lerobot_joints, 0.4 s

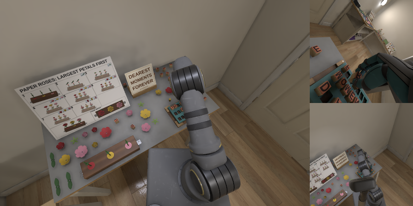R joints -21 55 -26 79 -3 88 136, 439 -45 84, -18 0 -98, -74 -66 13, 15, tips 13 25 104, 20 52 106, 6 53 105. Torso joints 578. Base. Head 1 57. Camera 10 160 737, 54 1 -84, 1 -100 0
{"j1.pos": -21.4, "j2.pos": 55.3, "j3.pos": -26.0, "j4.pos": 78.6, "j5.pos": -3.1, "j6.pos": 87.8, "j7.pos": 136.0, "grip.pos": 19, "thumb_x.pos": 12.7, "thumb_y.pos": 24.9, "thumb_z.pos": 104.4, "index_x.pos": 20.2, "index_y.pos": 52.3, "index_z.pos": 105.8, "middle_x.pos": 5.7, "middle_y.pos": 53.4, "middle_z.pos": 105.2, "t1.pos": 578.3, "forward.pos": 0.0, "left.pos": 0.0, "turn_left.pos": 0.0, "pan.pos": 0.8, "tilt.pos": 57.2}

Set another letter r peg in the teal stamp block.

{"j1.pos": -19.4, "j2.pos": 54.8, "j3.pos": -26.2, "j4.pos": 82.4, "j5.pos": 2.4, "j6.pos": 89.3, "j7.pos": 140.7, "grip.pos": 1, "thumb_x.pos": 14.4, "thumb_y.pos": 38.4, "thumb_z.pos": 100.4, "index_x.pos": 18.6, "index_y.pos": 45.4, "index_z.pos": 103.5, "middle_x.pos": 5.2, "middle_y.pos": 47.9, "middle_z.pos": 103.2, "t1.pos": 578.4, "forward.pos": 0.0, "left.pos": 0.0, "turn_left.pos": 0.0, "pan.pos": 0.8, "tilt.pos": 57.2}
